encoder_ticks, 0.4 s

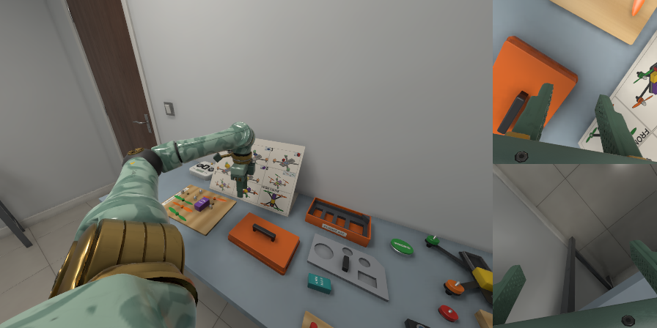R joints 148 81 -133 125 -117 107 -173, 398 -379 137, 0 -1 -100, 0 100 -1, 110. L joints -21 87 43 103 132 -123 8, 401 530 140, 0 0 -100, 71 70 0, 46. Torso joints 236. Base. Head 60 26. Camera 156 80 501, 45 78 -44, 86 -50 0
3737,2965,531,3465,712,3265,79,110,1806,3034,2532,3219,3551,647,2141,46,236,0,0,2048,2729,2346

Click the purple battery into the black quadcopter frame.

3737,2967,530,3463,711,3264,76,110,1805,3036,2532,3220,3552,648,2144,46,236,-39,13,2145,2728,2347
